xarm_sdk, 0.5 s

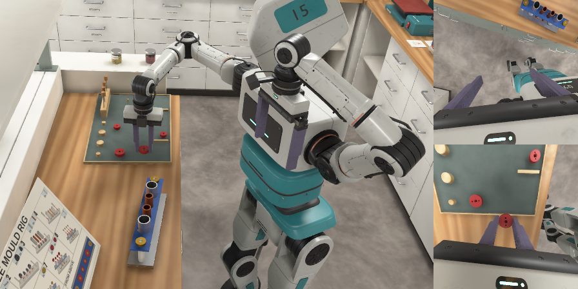R 368 -370 75, 1 0 -100, -86 50 -1, 36. L 252 215 455, 0 0 -100, 0 -100 0, 128. Base. Camera 870 970 1169, -41 -69 -60, -88 47 7
right.set_servo_cartesian([368.5, -370.4, 75.3, -179.7, 0.0, -120.2])
right.set_gripper_position(240)
left.set_servo_cartesian([251.8, 214.9, 454.6, 180.0, 0.0, 0.0])
left.set_gripper_position(850)
base.move(0.0, 0.0, 0.0)

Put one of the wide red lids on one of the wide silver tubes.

right.set_servo_cartesian([397.0, -270.1, 131.2, -179.8, -0.1, -120.1])
right.set_gripper_position(174)
left.set_servo_cartesian([252.1, 215.5, 454.4, 179.9, 0.0, 0.0])
